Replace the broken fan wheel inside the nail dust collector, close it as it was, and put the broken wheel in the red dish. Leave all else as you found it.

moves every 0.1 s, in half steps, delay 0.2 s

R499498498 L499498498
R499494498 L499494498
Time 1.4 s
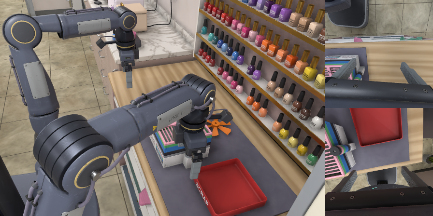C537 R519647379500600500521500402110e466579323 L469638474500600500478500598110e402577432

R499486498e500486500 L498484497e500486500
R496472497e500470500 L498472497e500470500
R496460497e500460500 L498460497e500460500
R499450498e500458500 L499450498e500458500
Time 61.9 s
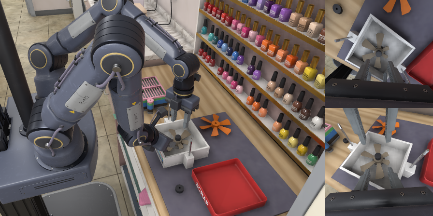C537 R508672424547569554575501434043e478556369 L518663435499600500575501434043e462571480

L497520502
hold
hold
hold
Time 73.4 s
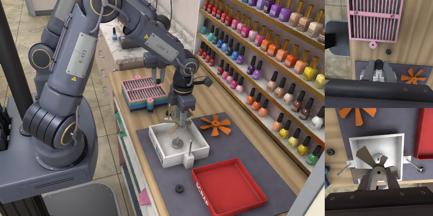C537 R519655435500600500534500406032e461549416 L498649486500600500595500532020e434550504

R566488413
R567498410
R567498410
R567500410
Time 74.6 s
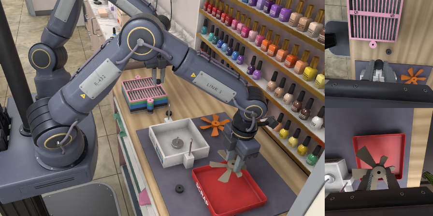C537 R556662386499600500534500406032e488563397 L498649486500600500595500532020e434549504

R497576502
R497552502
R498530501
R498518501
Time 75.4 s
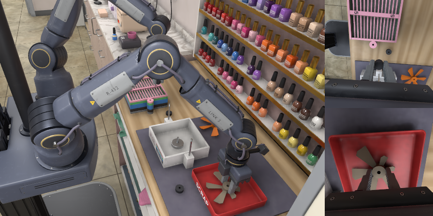C537 R556685386500600500534500406032e498575397 L498649486500600500595500532020e434549503

R500500500
hold
hold
hold
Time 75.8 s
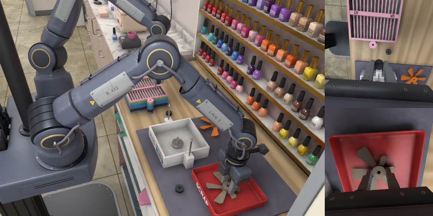C537 R556685386500600500534500406032e498575398 L498649486500600500595500532020e434549504

R497498499
hold
hold
R498498501
hold
R498498501500500500513
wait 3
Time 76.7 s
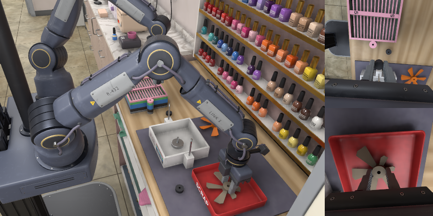C537 R556685386500600500534500406032e498575397 L498649486500600500595500532020e434549503

hold
hold
R498488501
R497470502
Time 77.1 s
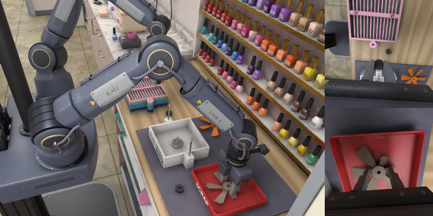C537 R556685386500600500534500406045e498575397 L498649486500600500595500532020e434549503

R495454519500504500500
R498446549500510500500
R502456577500514500500
R502478595500518500500
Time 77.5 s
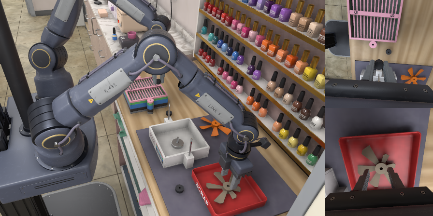C537 R556678389500600500532500405045e495572398 L498649486500600500595500532020e434549503

R503494604500520500500
R503500608500520500500
R503500608500522500500
R502498606500522500500e493528566
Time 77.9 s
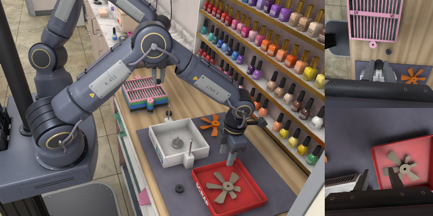C537 R557674409500600500519500402045e492571408 L498649486500600500595500532020e434549503

R502498606500520500500e492532564
R504498605500520500500e493536557
R504500605502520499500
R503498604502520499500
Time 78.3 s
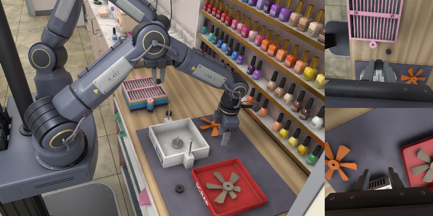C537 R558674433500600500503500400045e490576422 L498649486500600500595500532020e434549503

R504500601500520500500
R504506598499520498500
R504516580502516499500
R500524546502510499500
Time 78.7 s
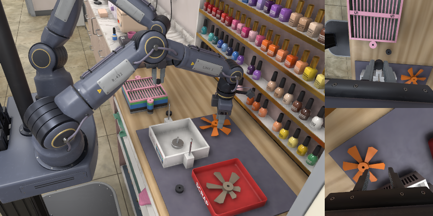C537 R560674456500600499487499401045e490585433 L498649486500600500595500532020e434549503

R499524519
R498510505
hold
R499498498
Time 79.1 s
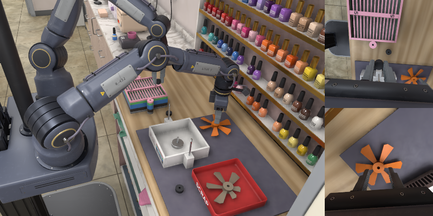C537 R560679465500600500481500402045e491595437 L498649486500600500595500532020e434549503

hold
R497508499
R497524499
R497532499
R497528499
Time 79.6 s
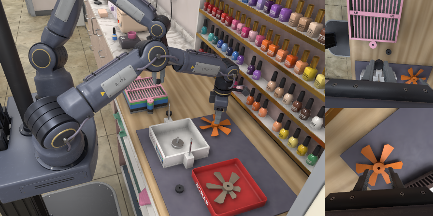C537 R560680465500600500481500402045e491595437 L498649486500600500595500532020e434549504

R497518499
hold
hold
hold
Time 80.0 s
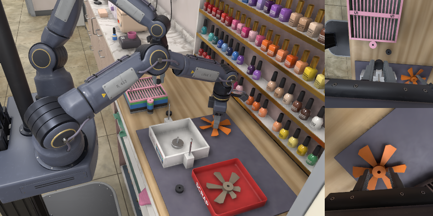C537 R560686465500600500481500402045e492598438 L498649486500600500595500532020e434549503

R498498497500500500460
R499498498500500500460
R497498499500500500460
hold
hold
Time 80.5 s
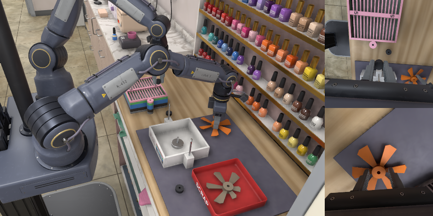C537 R560686465500600500481500402045e492599438 L498649486500600500595500532020e434549503

R499498498500500500468
hold
hold
R497486499
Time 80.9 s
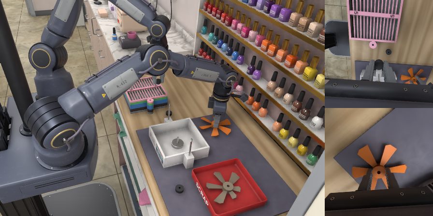C537 R560686465500600500481500402031e492599438 L498649486500600500595500532020e434549503

R497464499
R497438499
R499416498
R492406493e484456495
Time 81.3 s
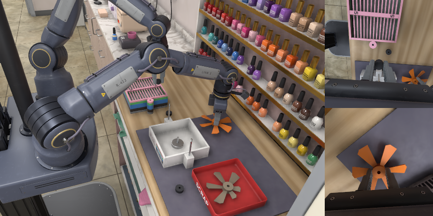C537 R560681465500600500481500402031e491597438 L498649486500600500595500532020e434549503

R478406485
R459422472
R436452455
R420482444
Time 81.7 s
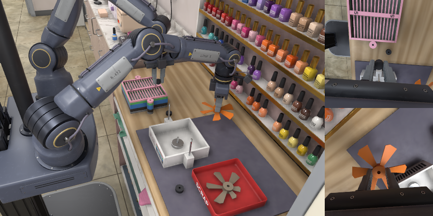C537 R557662463500600500481500402031e487585436 L498649486500600500595500532020e434549503

R416494439
R417498441
R417498441e446444477
R416498439
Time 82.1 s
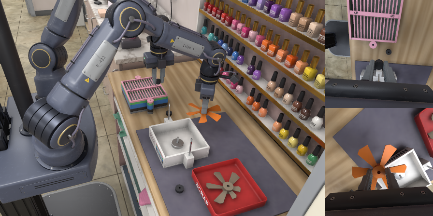C537 R540658451501600500481500402031e474566432 L498649486500600500595500532020e434549503

R420498442
R433500453
R448500465
R469500478
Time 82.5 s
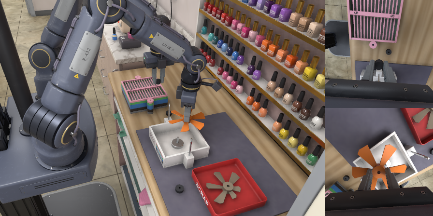C537 R523658439500600500481500402031e462554425 L498649486500600500595500532020e434549504

R488498491
hold
hold
hold
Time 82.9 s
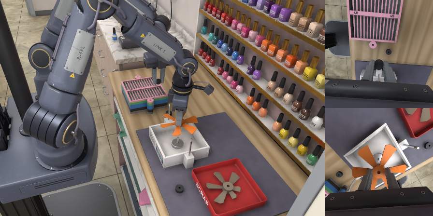C537 R518658435500600500481500402031e458550422 L498649486500600500595500532020e434549504

R497522499
R497548499
R499560498
R500558500
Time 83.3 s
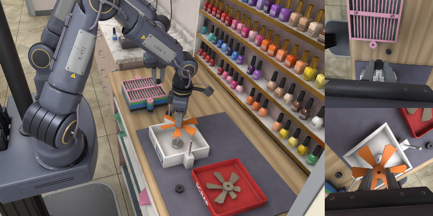C537 R518662435500600500481500402031e459551422 L498649486500600500595500532020e434549504

R497544499
R497528499
R497518499
R497516499
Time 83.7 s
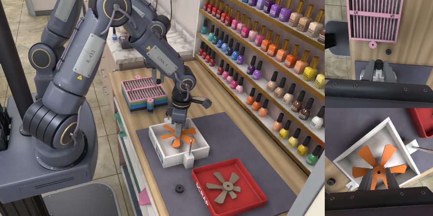C537 R518673435500600500481500402031e465556426 L498649486500600500595500532020e434549503

hold
R499502498
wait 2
R499502498
R499506498
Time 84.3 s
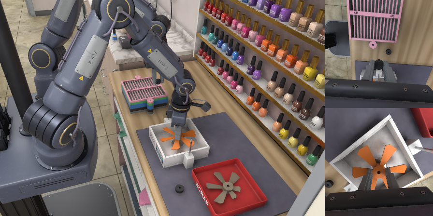C537 R518675436500600500481500402031e467557427 L498649486500600500595500532020e434549503

R499510498
R499512498
R499514498
R499514498
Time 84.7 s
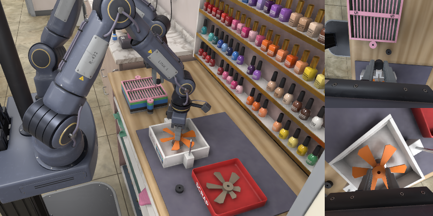C537 R518676436500600500481500402031e468558427 L498649486500600500595500532020e434549504

R499514498e506512510
R497514499
R497514499
R499514498
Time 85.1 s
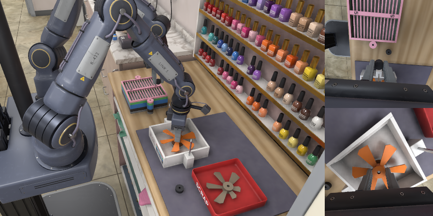C537 R518679436500600500481500402031e469559428 L498649486500600500595500532020e434550503

R499514498
R499514498
R499514498
R499514498
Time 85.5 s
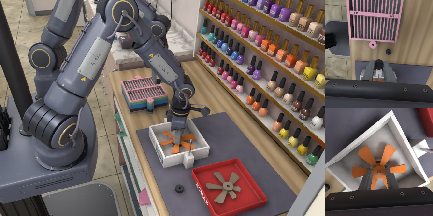C537 R518681436500600500481500402031e470560429 L498649486500600500595500532020e434550504

R497514499
hold
hold
R500500500
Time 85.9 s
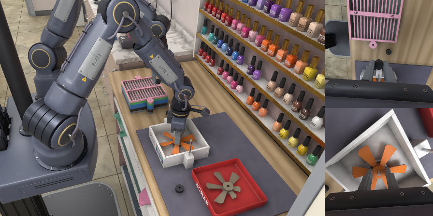C537 R518682436500600500481500402031e470561429 L498649486500600500595500532020e434550504

hold
L497498499
hold
R497498499
hold
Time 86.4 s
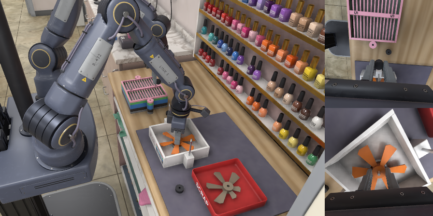C537 R518682436500600500481500402031e470561429 L498649486500600500595500532020e434550504

hold
hold
R497498499500500500515
hold
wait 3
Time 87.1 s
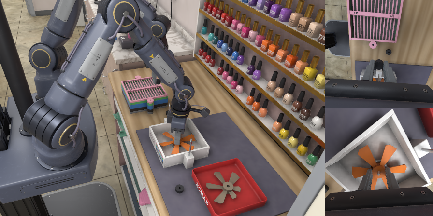C537 R518682436500600500481500402031e470561429 L498649486500600500595500532020e434549504

hold
hold
R500488500
R499468498
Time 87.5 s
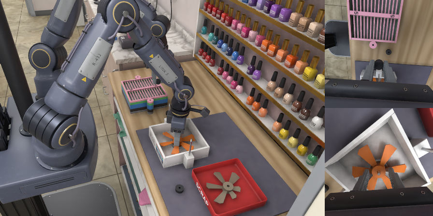C537 R518681436500600500481500402046e470561429 L498649486500600500595500532020e434549504

R499438498
R499408498
R499392498500498500500
R500388496500496500500
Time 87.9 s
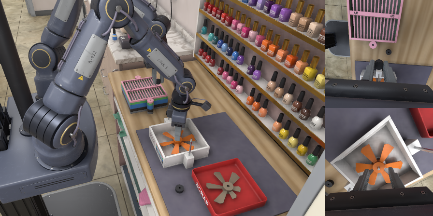C537 R518672435500600500481500402046e466557427 L498649486500600500595500532020e434549504

R506406474500472500500
R515436441500436500500e498472430
R524468416500410500500e518482421 L506498485500508500500
R528486407500398500500e528490418 L513498465500520500500
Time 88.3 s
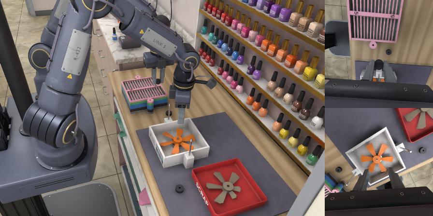C537 R519651432500600500496500400046e457547417 L498649486500600500595500532020e434550504

R527496405500394500500e530498422 L521500440500534500500
R525500408500396500500 L527500421500546500500
R525500408499396498500 L532500409500554500500
R525498406499396498500 L536498404499558498500
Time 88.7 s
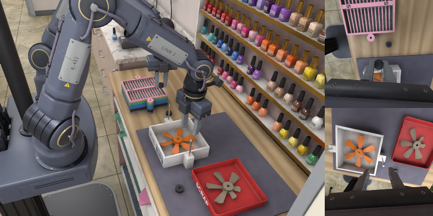C537 R525648412500600501566501425046e461545400 L502649477500600500599500514020e437551501

R526498408500396500500 L535498403499558498500
R524498411500398500500 L534500405499558498500
R519500428499416498500 L535502407499556498500
R514498447499438498500 L535506407500554500500
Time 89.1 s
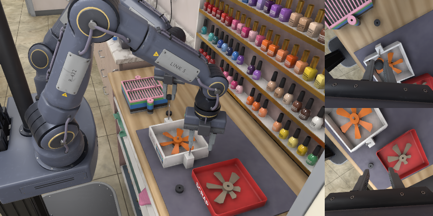C537 R531648392499600501600501492046e465546385 L510649456500600500596500471020e447557494

R507498471499462498500 L528528423500546500500
L518558446499534498500
R498498501 L507566476499518498500
R497498502498500501500 L502554492
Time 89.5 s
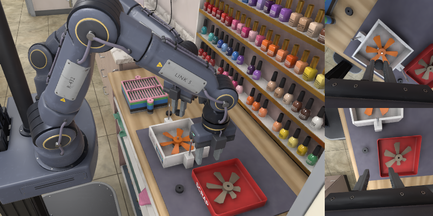C537 R534648381500600501595500532046e467548378 L517654438500600500578501438020e458566483

L498532501
L497512502
hold
hold
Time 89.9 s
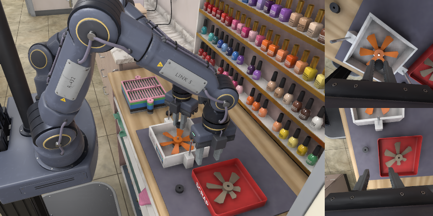C537 R534648381500600500595500532046e467548378 L518664435500600500575500434020e462572480

hold
hold
R497498504
R496498505
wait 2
L498502501
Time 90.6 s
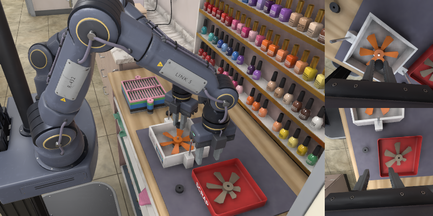C537 R534648382500600500595500532046e467548378 L518664435500600500575500434020e462572480

L498520501
L498538501
L498548501
L499544503
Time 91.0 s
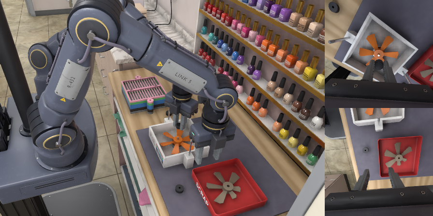C537 R534648382500600500595500532046e467548378 L518665435500600500575500434020e463573480

L497534502
L497522502
L497518499
L498514501
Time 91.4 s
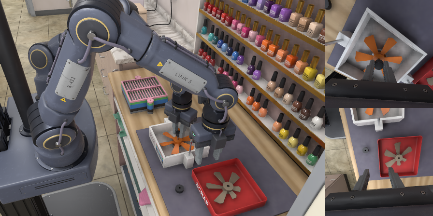C537 R534648382500600500595500532046e467548378 L518675436500600500575500434020e466577479

L498508501
hold
hold
hold
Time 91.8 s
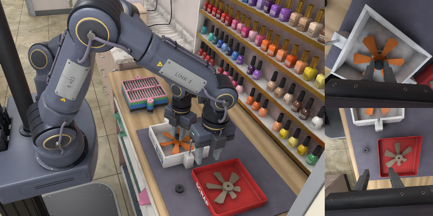C537 R534648382500600500595500532046e467548378 L518678436500600500575500434020e467579478

L498500501
L498504501
L498508501
L498508501
L498508501
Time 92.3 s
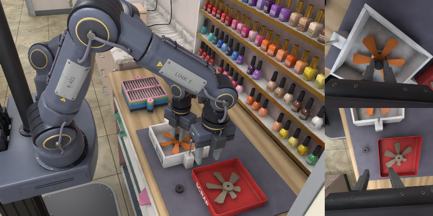C537 R534648382500600500595500532046e467548378 L518679436500600500575500434020e467579478

L498514501
L498518501
L497522502
L497526502
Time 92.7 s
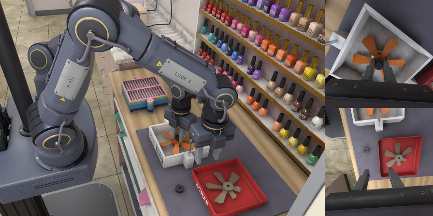C537 R534648382500600500595500532046e467548378 L518679436500600500575500434020e467579478

L497530502
L498530501
hold
hold
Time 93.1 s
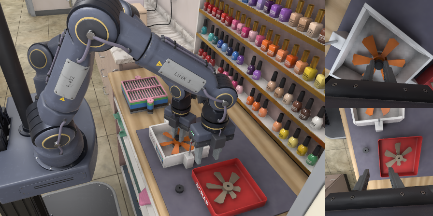C537 R533648382500600500595500532046e468548378 L518680436500600500575500434020e467580478

L498522501
L498512501
L498502501
L497494499
hold
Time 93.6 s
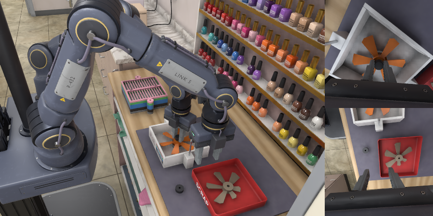C537 R534648382500600500595500532046e468548378 L518680436500600500575500434020e467580478

L497492499
hold
hold
L497498502
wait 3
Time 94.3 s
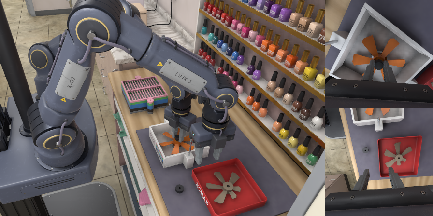C537 R534648382500600500595500532046e467548378 L518680436500600500575500434020e467579478

L498498501
hold
hold
hold
R498498501500500500497 L498498501500500500523
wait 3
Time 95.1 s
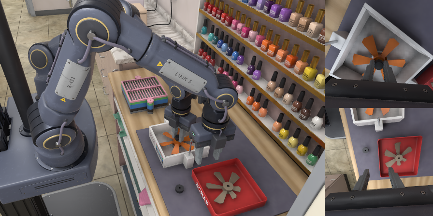C537 R534648382500600500595500532046e467548378 L518680436500600500575500434020e467579478

hold
hold
L497492502
L497468502
L497440499
